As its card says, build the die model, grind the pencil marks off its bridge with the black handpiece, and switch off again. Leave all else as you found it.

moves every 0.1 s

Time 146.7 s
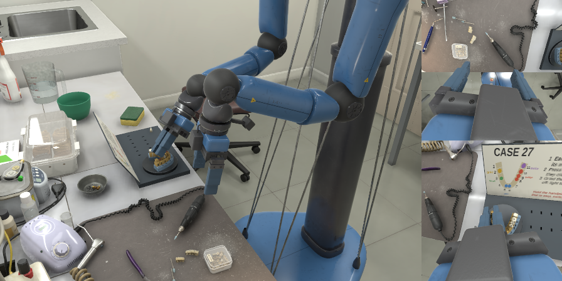C533 R458661484447569451433500574009e549606564 L495642429483598495472500596094e577605457

R500502500
R500502499
R500501499
R500502500500501500500
R501502500
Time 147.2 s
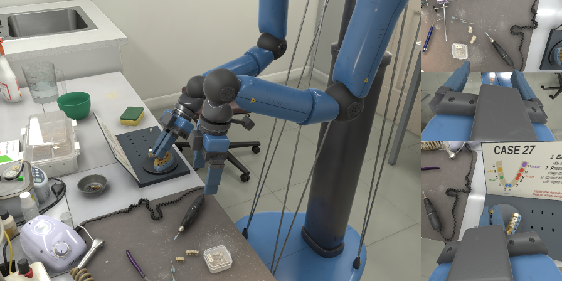C533 R458662484447569452433500574009e549606564 L495642429483598495472500596094e577605457

R501503500
R500504500
R500503500
R500502500
hold
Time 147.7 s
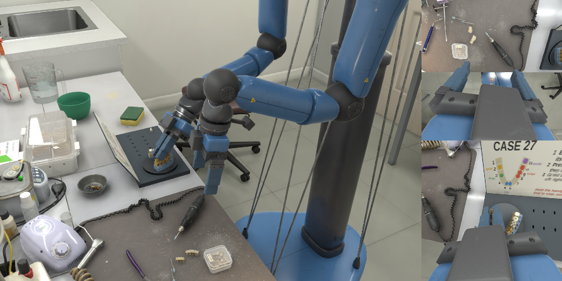C533 R458664484446569452433500574009e549606563 L495642429483598495472500596094e577605457

R500500500
hold
hold
R500502501
R501504501
R501506501
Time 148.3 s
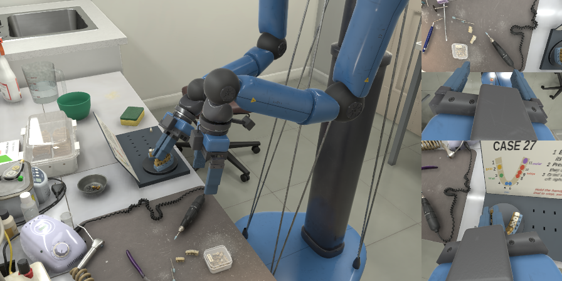C533 R458664484446569452433500574009e549606563 L495642429483598495472500596094e577605457

R501508501
R501508501
hold
R501508501
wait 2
R501504501
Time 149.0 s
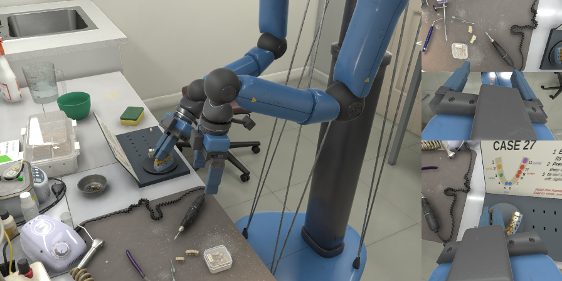C533 R458664484445568451433500574009e549606563 L495642429483598495472500596094e577605457

R501501500501500498510
R500500500501500498506
hold
hold
hold
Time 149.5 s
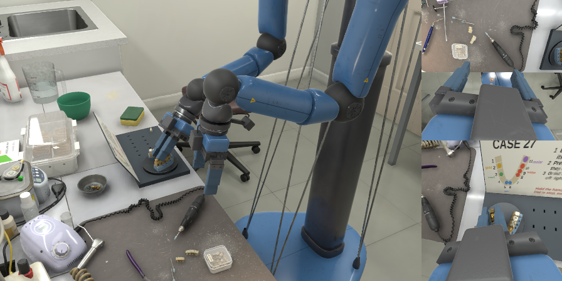C533 R458664484447570452433500574015e549606563 L495642429483598495472500596094e577605457

hold
hold
hold
hold
R500496500
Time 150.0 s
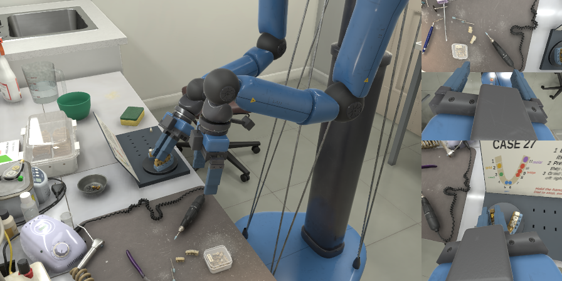C533 R458664484447570452433500574015e549606563 L495642429483598495472500596094e577605457

R500493501500499500500
R499491504500497500500
R498490509501495500500
R495493521502490498500
R492497532503485497500
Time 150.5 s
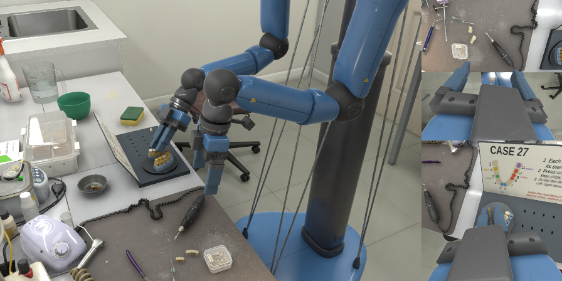C533 R457660491454572448425500566015e551606563 L495642429483598495472500596094e577605457

R490498540503480497500
R489499545504476498500
R488500550505474498500
R488501553506473498500
R488500554506472498500
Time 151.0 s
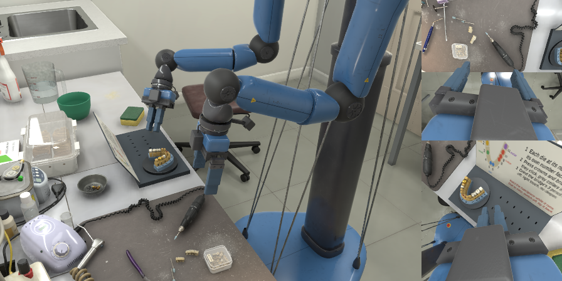C533 R451659517484578439403500525015e542606558 L495642429483598495472500596094e577605457

R488501553506473498500
R490505548506477499500
R492511539505481500500
R494515528504486500500
R496517517503491500500
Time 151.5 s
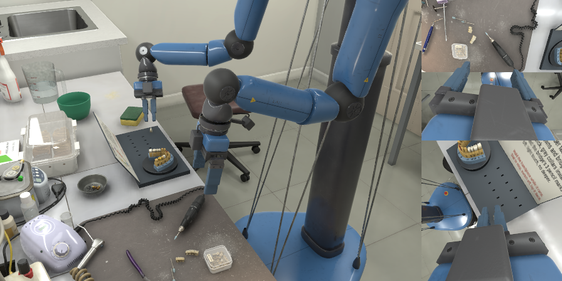C533 R446663538505582443400500490015e522604561 L495642429483598495472500596094e577605457

R499515509502495500500
R500510504
R500505501
hold
hold
hold
